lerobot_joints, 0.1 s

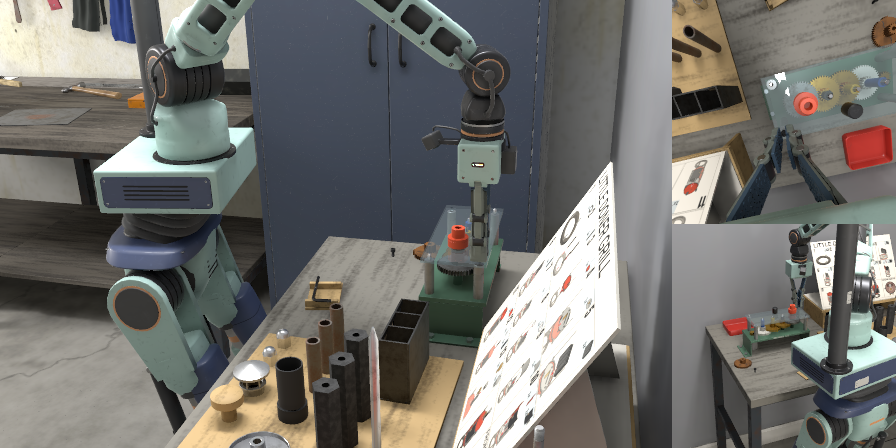R joints 45 47 39 95 -37 51 -163, 536 -162 160, 0 0 -100, 15 99 0, 8. Torso joints 417. Base. Camera 490 -1288 672, -15 91 -38, 99 14 -5
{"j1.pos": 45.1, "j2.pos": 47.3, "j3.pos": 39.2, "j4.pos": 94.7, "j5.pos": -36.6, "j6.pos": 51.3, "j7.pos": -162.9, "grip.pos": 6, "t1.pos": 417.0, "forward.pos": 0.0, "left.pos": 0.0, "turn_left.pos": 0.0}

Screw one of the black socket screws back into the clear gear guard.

{"j1.pos": 44.8, "j2.pos": 47.8, "j3.pos": 39.1, "j4.pos": 94.2, "j5.pos": -36.5, "j6.pos": 51.6, "j7.pos": -162.9, "grip.pos": 0, "t1.pos": 416.8, "forward.pos": -0.2, "left.pos": 0.1, "turn_left.pos": 0.0}
